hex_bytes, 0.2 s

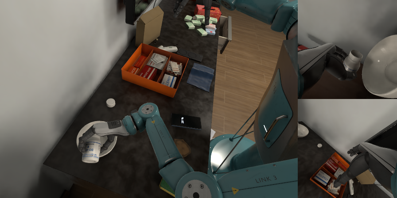R 190 269 616, 0 100 0, -95 0 30, 96, tips 15 -12 123, 21 106 124, 4 106 125. L -125 555 220, -49 75 -45, 81 57 8, 46, tips 16 -13 124, 21 -73 125, 4 -74 125. Camera 679, 9 77 63, 99 -12 0

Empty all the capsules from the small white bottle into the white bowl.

8008008008008008000008008008008008008008008008008097E07FE8346FB925ADB800800800800800800800800800
